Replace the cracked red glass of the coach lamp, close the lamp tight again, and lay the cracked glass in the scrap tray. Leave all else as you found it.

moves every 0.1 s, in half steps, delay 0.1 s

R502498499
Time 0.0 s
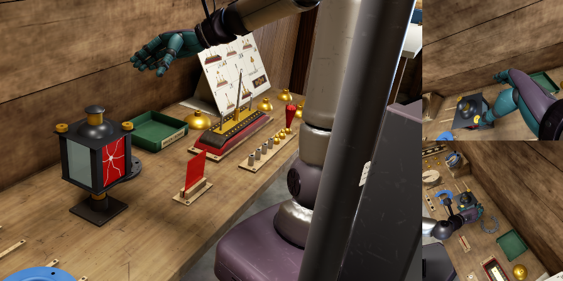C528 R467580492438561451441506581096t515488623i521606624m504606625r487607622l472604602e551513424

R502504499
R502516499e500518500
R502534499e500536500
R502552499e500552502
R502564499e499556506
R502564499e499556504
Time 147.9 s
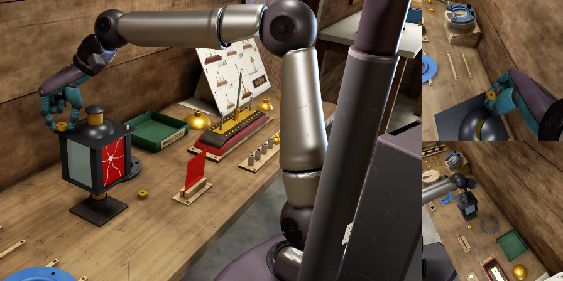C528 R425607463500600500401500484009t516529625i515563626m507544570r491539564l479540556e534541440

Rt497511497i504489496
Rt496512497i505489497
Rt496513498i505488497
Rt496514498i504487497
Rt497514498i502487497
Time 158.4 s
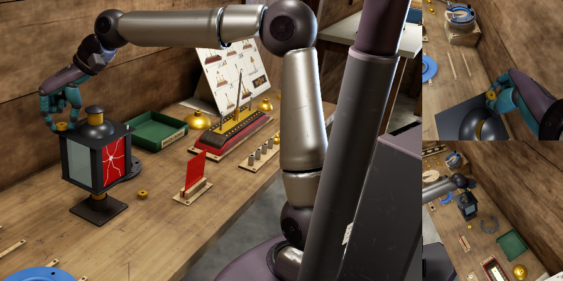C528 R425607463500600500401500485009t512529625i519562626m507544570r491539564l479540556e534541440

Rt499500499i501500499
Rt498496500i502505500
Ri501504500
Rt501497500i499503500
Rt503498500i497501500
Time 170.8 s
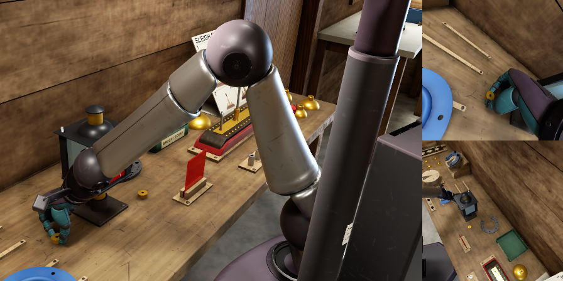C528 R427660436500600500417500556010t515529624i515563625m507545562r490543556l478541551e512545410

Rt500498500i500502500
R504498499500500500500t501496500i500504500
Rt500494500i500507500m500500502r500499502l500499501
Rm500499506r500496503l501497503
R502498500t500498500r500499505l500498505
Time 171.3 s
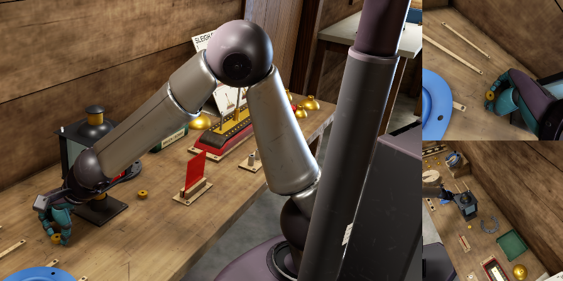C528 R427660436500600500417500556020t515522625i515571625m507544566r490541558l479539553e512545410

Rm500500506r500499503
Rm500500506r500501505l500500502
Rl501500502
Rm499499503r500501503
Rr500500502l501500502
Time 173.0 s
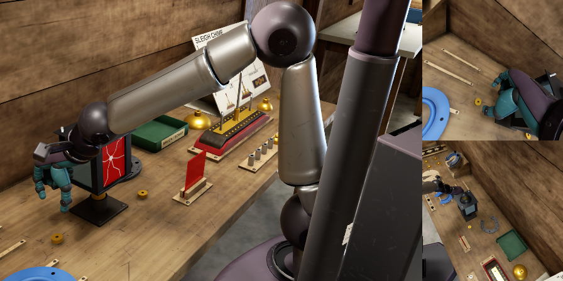C528 R427631436493599492418499557035t515512625i515581625m507544574r490540566l478539560e533537417

R510360511485502511500
R517362523485502511500
R527366533483502512500
R538374548483502512500
R544384562483502512500
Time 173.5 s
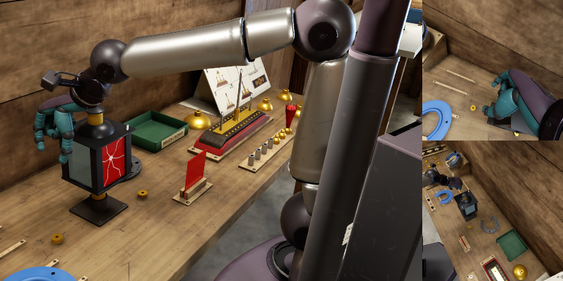C528 R429604440485597481419499559035t515512625i515581625m507544574r490540566l478539560e546535416

R553396577485502513500
R558408589485502513500
R567422597485502513500
R571434604485502513500
R576446609485502513500
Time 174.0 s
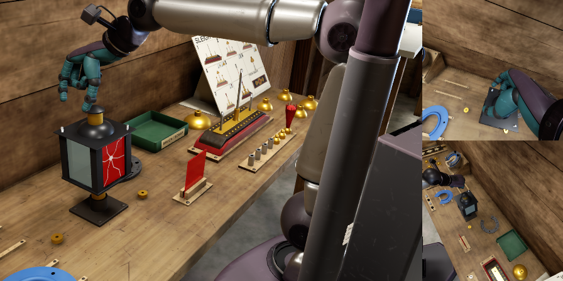C528 R441583458476592470421499561035t515512625i515581625m507544574r490540566l478539560e553534414

R574462611482502514500
R562496600477502517500
R544534579472504522500
R514570536472504522500
R488590497477504519500
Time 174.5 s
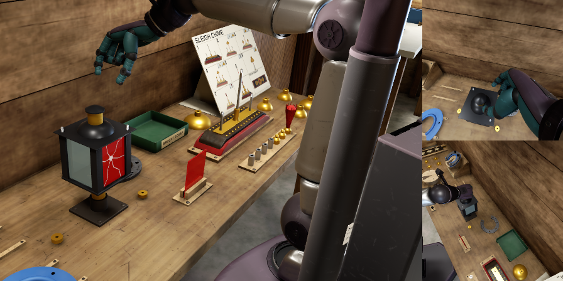C528 R451583476464583456422499562035t515512625i515581625m507544574r490540566l478539560e550535417

R471590468485502513500
R469580459490502508500
R472562462
R477548468
R487530478
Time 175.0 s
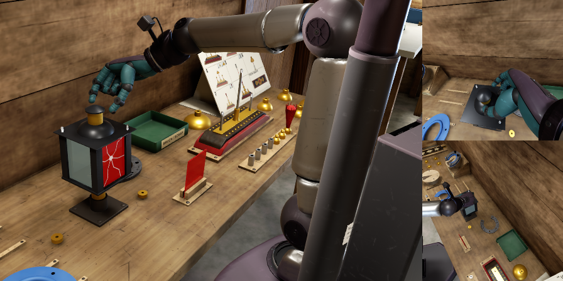C528 R445598470459577450423500563035t515512625i515581625m507544574r490540566l478539560e548535419

hold
R501504496
hold
hold
Rt500507500i500495500
hold
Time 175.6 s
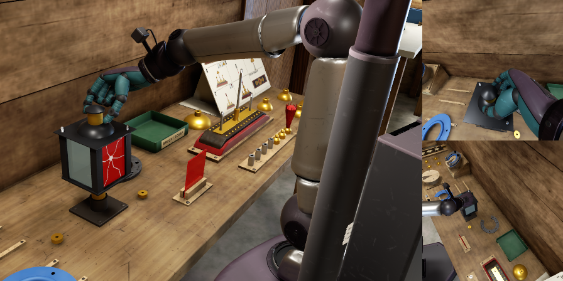C528 R444601468459577450423500563033t515514625i515580625m507544574r490540566l478539560e547535419

Ri500495500
Rt500504500i500495500
Rt500504500i500495500
Rt500504500i500495500
Rt500504500i500495500
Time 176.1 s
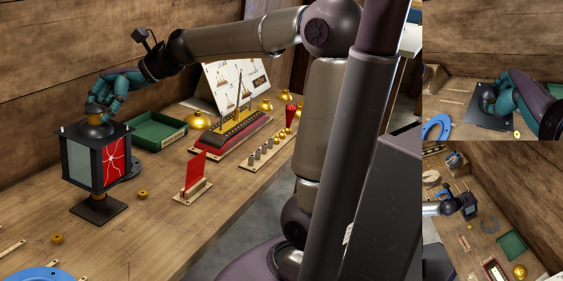C528 R444601468459577450423500563021t515522625i515572625m507544574r490540566l478539560e548535419

Rt500505500i500495500
Rt500505500i500495500
Rt500505500i499500500
Rt500504499i500495499
Rt500510497i501488497m500500497r500500498l501501498
Rt501516495i503481495r500500497
Rt501516495m500500497r500500497l501501497
Rt501517495i503482494m500500497r500500497
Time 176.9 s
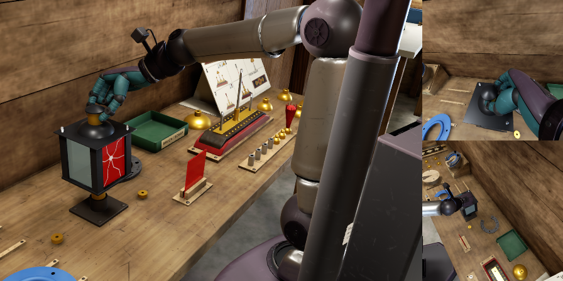C528 R444601468459577450423500563014t515527624i515568625m507544570r490540562l479540556e547535419

Rm500500497r500500497l500500498
Ri502482495m500500497r500500497l500500498
Rm500500497r500500497l500500498
hold
Rm500500497r500501497l500501498
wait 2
Rm500501498r499501499l500501498e506500508
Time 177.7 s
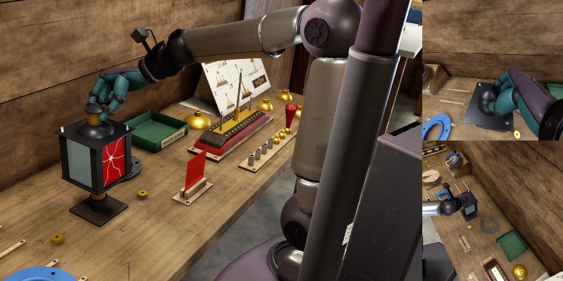C528 R444601468459577450423500563014t515527624i515568625m507544565r490541557l478541553e548535419

hold
Re511500513
Rr500501499
Re513500515
hold
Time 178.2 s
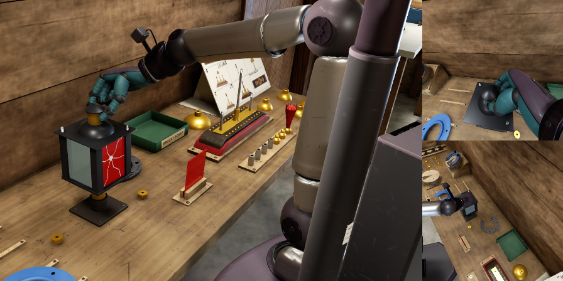C528 R444601468459577450423500563015t515527624i515568625m507545563r490542556l478542551e549535421

Re514502518
hold
Re516502518
Re518502521
Re519502523
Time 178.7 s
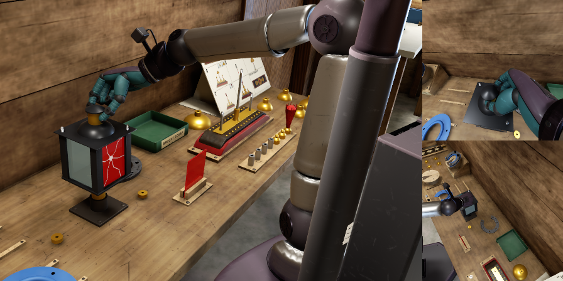C528 R444601468459577450423500563015t515527624i515568625m507545563r490542556l478542551e552535424

Re521504524
Re520504526
Re524506529
Re525508533
Re528510538
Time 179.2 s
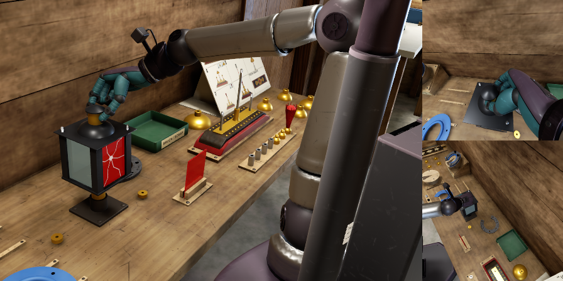C528 R444601468459577450423500563015t515527624i515567625m507545563r490542556l478542551e557536429

Re531512543
Re532514547
Re533516549
Re533518551
Re533520551
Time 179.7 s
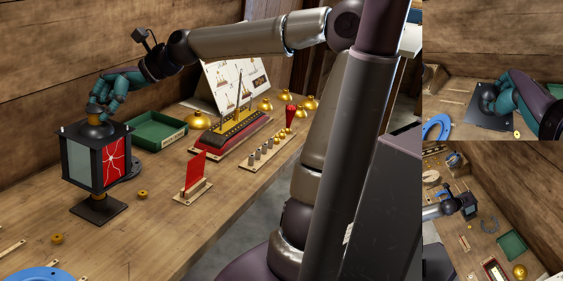C528 R444601468459577450423500563015t515527624i515568625m507545563r490542556l478542551e563539438

Re530524553
Re530526553
Re528526552
Re526528552
Re524530551
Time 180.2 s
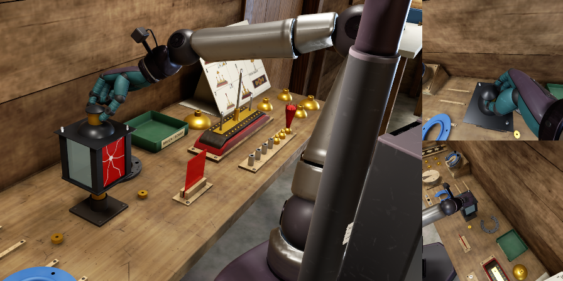C528 R444601468459577450423500563015t515527624i515568625m507545563r490542556l478542551e569544449

Re522532551
R502494499e519528542
R502482499e513516524
R503468497
R505456495
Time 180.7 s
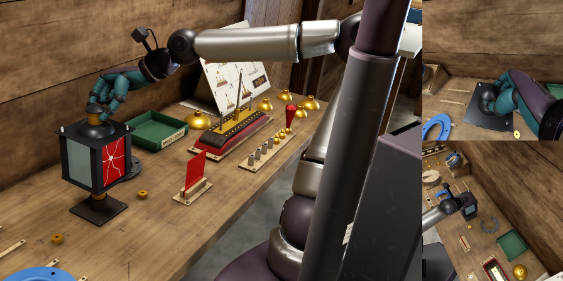C528 R444600468459577450423500563015t515527624i515568625m507545563r490542556l478542551e573548456

R518452484
R541454467
R565458446
R584462428
R596468419e602516445
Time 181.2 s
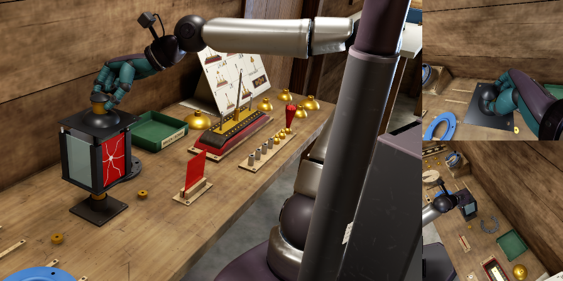C528 R450591462459577451423499564015t515527624i515568625m507545563r490542556l478542551e582546447

R602482412e610532453
R599508417e611550478
R586546428500500500500e598560502
R563582445e573554514
R539612466
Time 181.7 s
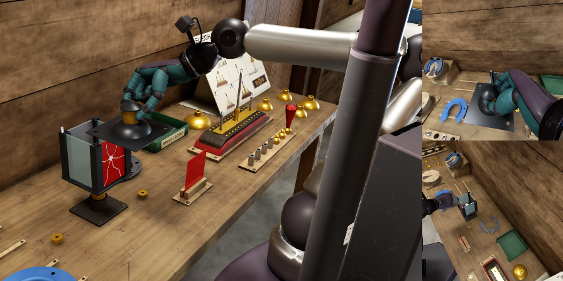C528 R469592446458577451423499564015t515527624i515568625m507545563r490542556l478542551e602555442

R519628482
R508634492
R503636497
R502638499
R502638499500502500500
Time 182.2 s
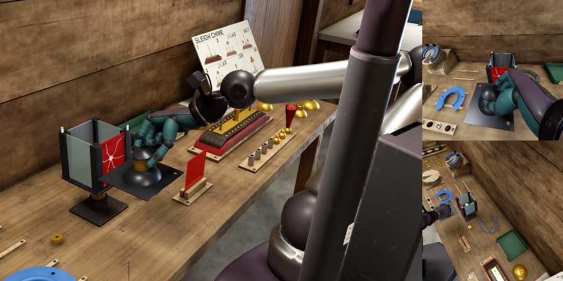C528 R472618443459576451423499564015t515527624i515568625m507545563r490542556l478542551e600555446

R502638499
R502632499
R502620499
R504602501
R504576501
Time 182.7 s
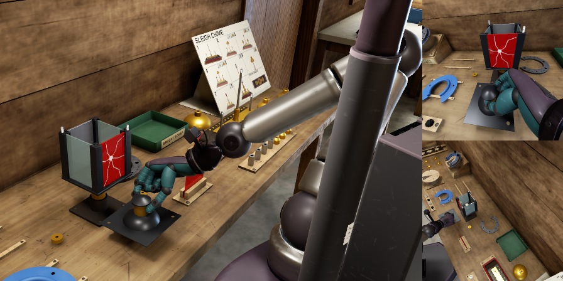C528 R472645443458576450423500564015t515527624i515568625m507545563r490542556l478542551e583552457

R504552501
hold
hold
hold
hold
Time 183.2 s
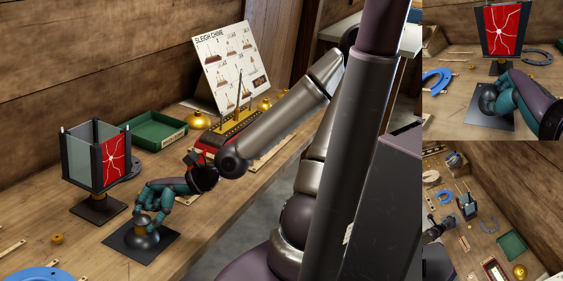C528 R472653443458576451423499564014t515527624i515568625m507545563r490542556l478542551e576552460

hold
hold
hold
R499498498
hold
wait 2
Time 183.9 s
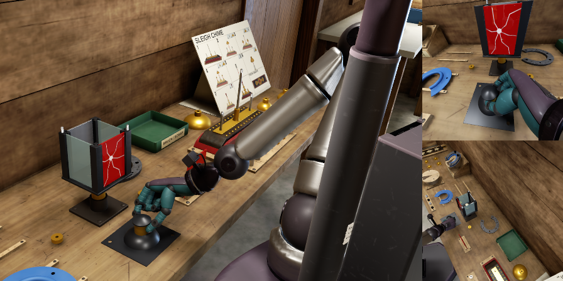C528 R472653443458576451423500564014t515527624i515568625m507545563r490542556l478542551e576552460

hold
R500500500t501509498i502489497
Rt500501500i500499500
Rt500498500i500502500
Rt500497500i500504500
Rt500491500i500509500m500499502r500499502l500499501
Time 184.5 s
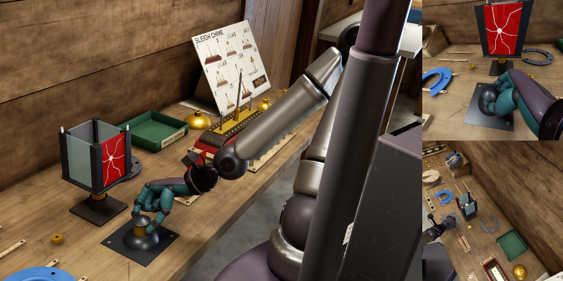C528 R472654443458576451423499564018t514524624i515570626m507545563r490542556l478542551e575552460

R502498499t500482500i500517500m500499506r500499504l500498504
Rt500485500m500498507l501497504
Rt501491500m500499507r500499506l501499505
Ri501502500m499500505
Rm499501504r500499505l500500503
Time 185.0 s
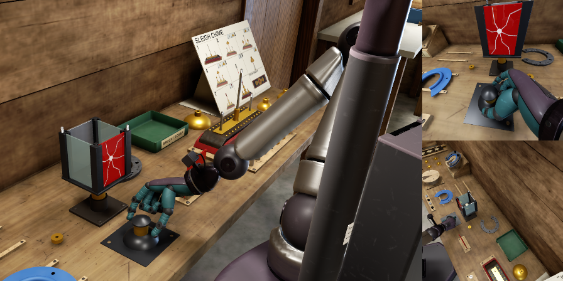C528 R472653443458576451423499564042t515507624i515587626m507543572r490541563l479539557e576552460

Rr500500502
Rr500500502l500500502
R502498500
hold
hold
R502498500
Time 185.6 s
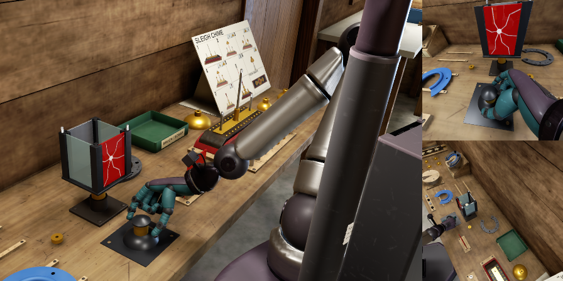C528 R472653443458576451423499564043t515507625i515587626m506544574r490540566l478539559e576552460

R502496500
R503494503
R507488506
R513478514
R518468519
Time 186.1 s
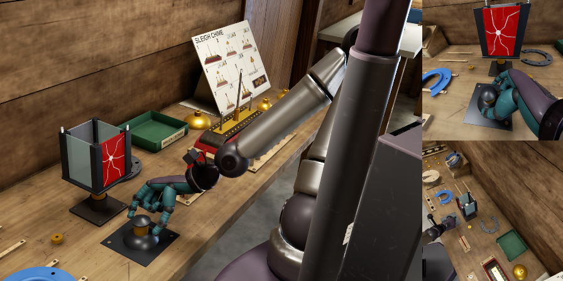C528 R473651445458576451423500564043t515507625i515587626m506544574r490540566l478539559e579552460

R523460524
R523458524
R521462522
R517472516
hold
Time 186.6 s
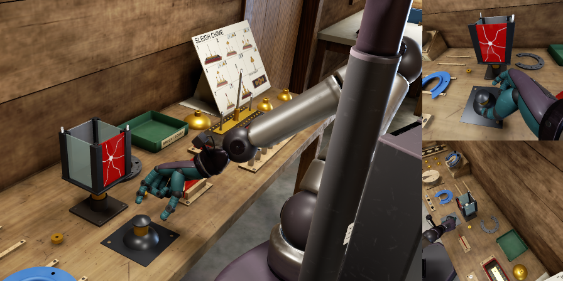C528 R477644449458576451423500564043t515507625i515587626m506544574r490540566l478539559e594557456

hold
hold
hold
R500474500505500497500t500504500i500497500
R500448500512500493500t500511500i500489500
R498414500519500488500t500511500
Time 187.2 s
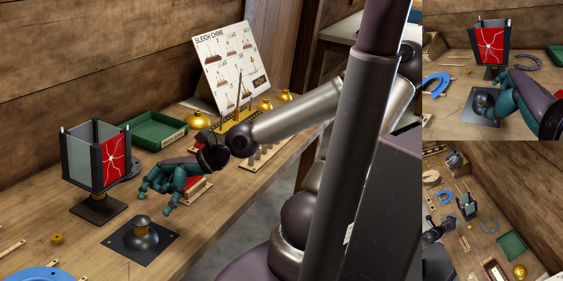C528 R477642450459577452423499564040t515509625i515585626m506544574r490540566l478539559e597557453

R493390496523500483500t500510500i500489500e516462409
R482374500528500480500t500509500i500487500e502464416
R468366506530500477500t500509500e483466442
R449368514532498477500t500509500e460468480
R433374523532498477500t500503499i500495499e432464500
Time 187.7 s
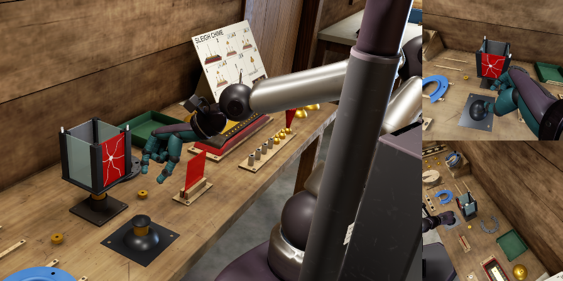C528 R475620451470589467423497564015t515525625i516566626m506544574r490540566l478539559e596549438

R416386531532498477500t501508498i501490497m500500498r500500498l501500499e404454497
R407404535532500477500t500502500i499500500m501500500r500500501l501500500
R409442533535500474500m500500501r500500501
R419484527537500474500t499498501r500500501
R444528519532500477500
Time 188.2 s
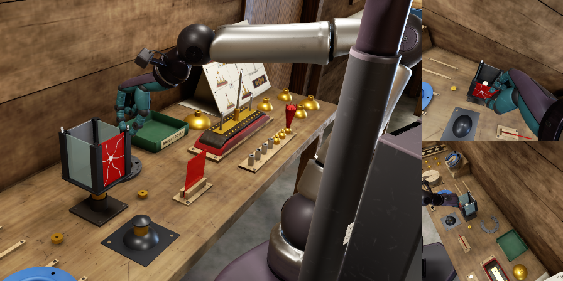C528 R458601458486598489422496563009t516530624i515564626m506544574r490540566l479539559e573539432

R469556511527500484500
R488566505
R500560502
R502540500
hold
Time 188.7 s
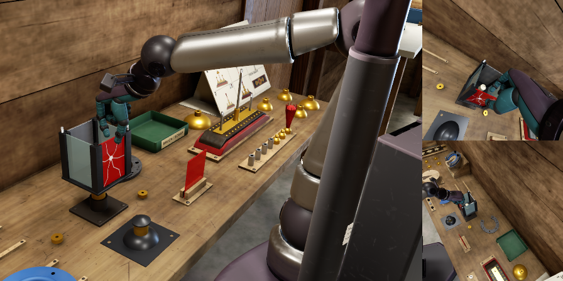C528 R453612460496600503422495562010t515529625i515564626m506544575r490540566l479539559e560535420

hold
hold
hold
Rt500506500i501494500
hold
Rt500506500i501494500
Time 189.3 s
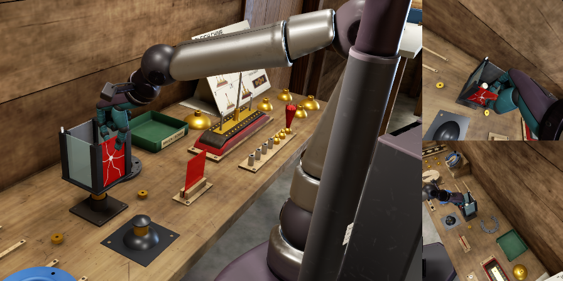C528 R453613460495600503422495562006t515532625i516562626m506544575r490540566l479539559e559535419

Rt500505500i501494500
Rt500505500i501494500
Rt500505500i501494500
Rt500505500i500495499
Rt500503498i500495498m500500499
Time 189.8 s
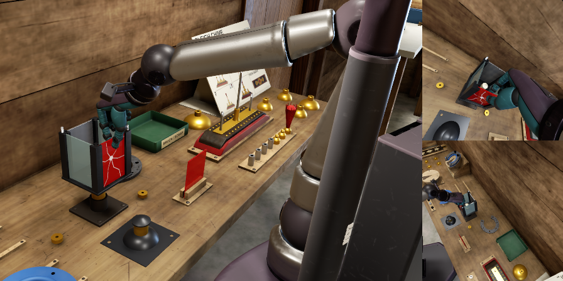C528 R453613461495600503422494562000t515539625i517554626m506544575r490540566l479539559e559535419

Rt501508497i501491497m500500498r500500498l500500499
Rt501512495i502486495m500500497r500500497l500500497
Rm500500497r500500497
Rt501513495i502486494m500500497r500500497l501500497
Rm500500497r500500497
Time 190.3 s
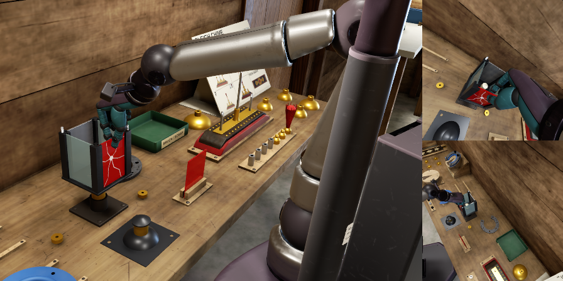C528 R453613461495600503422494562000t515540624i516553626m506544571r490540563l479539556e559535419

Rm500500497r500500497l501501498
Rm500500497r500500497l500500498
hold
Rm501500497r500501497l500500498
hold
Rm500500497l500501498
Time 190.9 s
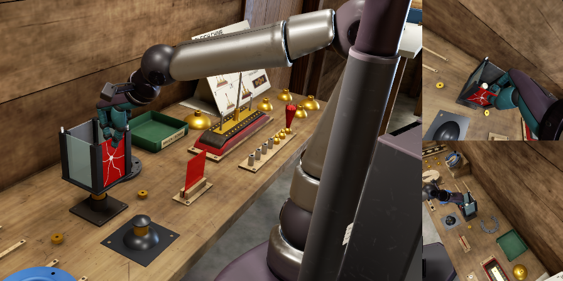C528 R453613461495600503422494562000t515540624i516553626m507544565r490541557l479540552e559535419

Rm500501498r499501499
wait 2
R504480501m500500499r500501499l500501499
R504458501
R504430501
R504412501
